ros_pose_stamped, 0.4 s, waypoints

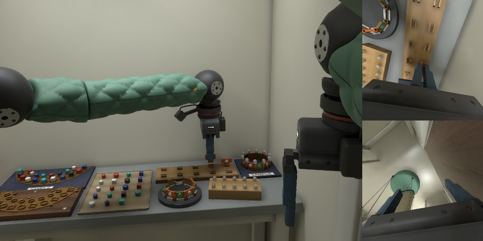R 354 -413 1018, 0 0 -100, 0 -100 0, 110. L 848 -160 872, 1 0 -100, 97 26 1, 6. Base. Camera -13 -324 1256, 92 26 -30, 26 -96 -6
right_pose: {position: {x: 0.3542, y: -0.4127, z: 1.0176}, orientation: {x: -1.000, y: 0.000, z: 0.001, w: 0.001}}
right_gripper: {position: 0.1100}
left_pose: {position: {x: 0.8484, y: -0.1604, z: 0.8722}, orientation: {x: 0.608, y: 0.794, z: 0.002, w: 0.002}}
left_gripper: {position: 0.0062}
base: {forward: 0.0000, left: 0.0000, turn_left: 0.000}

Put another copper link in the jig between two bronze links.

right_pose: {position: {x: 0.3537, y: -0.4121, z: 1.0179}, orientation: {x: -1.000, y: 0.000, z: 0.001, w: 0.001}}
left_pose: {position: {x: 0.8265, y: -0.1468, z: 0.8932}, orientation: {x: 0.817, y: 0.577, z: 0.002, w: -0.001}}
left_gripper: {position: 0.0063}
base: {forward: 0.0004, left: 0.0005, turn_left: -0.001}
